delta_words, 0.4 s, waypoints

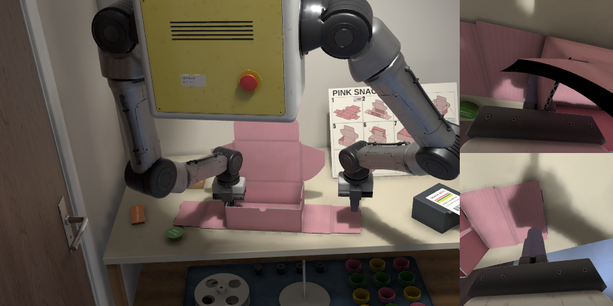R 292 958 1377, 2 99 12, 98 0 -17, 0. L -71 1002 1457, 0 100 0, 99 0 -17, 3. Base. Camera 1028, -4 48 87, 100 7 0

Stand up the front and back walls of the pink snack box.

R right 35 down 21 near 9 tipnear 6 tipleft 1 open 1 L left 1 down 4 near 2 tipaway 0 close 3 B499500500
